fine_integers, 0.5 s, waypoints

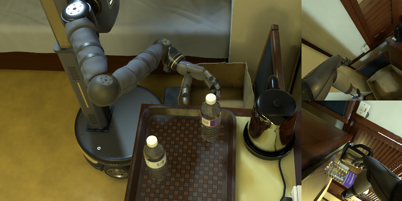R 496 -414 1070, 22 -94 -25, 96 25 -8, 91, tips 15 -7 124, 21 100 125, 4 100 125, -13 101 122, -28 100 105. L 547 -28 1298, 0 0 -100, -100 0 0, 96, tips 15 12 123, 21 -106 124, 4 -106 125, -13 -107 122, -28 -104 102. Camera 560 -1222 2189, -17 57 -81, 98 13 -11
49623,-41371,106962,11415,15748,-9781,9149,1508,-676,12408,2079,9960,12534,367,9987,12514,-1275,10064,12184,-2783,10005,10459,54680,-2824,129761,22209,-22218,-11,9600,1503,1196,12309,2112,-10564,12424,394,-10618,12530,-1257,-10691,12154,-2816,-10437,10222

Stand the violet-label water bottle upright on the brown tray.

48642,-40302,107786,11489,15717,-9767,9168,1500,-722,12431,2077,9966,12530,366,10038,12515,-1269,10120,12169,-2785,10019,10450,54671,-2837,129767,22210,-22220,0,9600,1503,1196,12309,2112,-10564,12424,394,-10617,12530,-1257,-10692,12154,-2816,-10437,10222
